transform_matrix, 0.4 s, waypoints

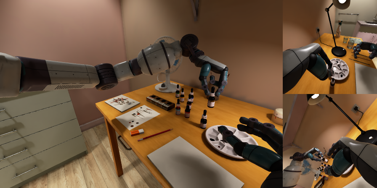R 659 -160 167, 35 94 0, 94 -35 0, 45, tips 21 25 153, 34 91 155, 9 91 154. L 827 -4 176, -44 -30 -84, -56 83 0, 5, tips 20 -39 153, 24 -74 155, 9 -54 80. Base. Camera 306 -256 410, 50 77 -40, 82 -57 -7
right matrix: -0.002 0.938 0.346 0.659 0.006 -0.346 0.938 -0.160 1.000 0.004 -0.004 0.167; gripper: 0.045; thumb: 0.021 0.025 0.153; index: 0.034 0.091 0.155; middle: 0.009 0.091 0.154
left matrix: -0.703 -0.557 -0.442 0.827 -0.468 0.831 -0.301 -0.004 0.535 -0.005 -0.845 0.176; gripper: 0.005; thumb: 0.020 -0.039 0.153; index: 0.024 -0.074 0.155; middle: 0.009 -0.054 0.080
base: 0.000 0.000 0.000

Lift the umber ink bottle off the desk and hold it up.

right matrix: -0.002 0.938 0.346 0.659 0.006 -0.346 0.938 -0.160 1.000 0.004 -0.005 0.167; thumb: 0.022 0.025 0.154; index: 0.034 0.090 0.155
left matrix: -0.823 -0.213 -0.527 0.741 -0.176 0.977 -0.120 -0.064 0.541 -0.006 -0.841 0.190; gripper: 0.000; thumb: 0.024 -0.052 0.150; index: 0.026 -0.061 0.151; middle: 0.009 -0.055 0.079
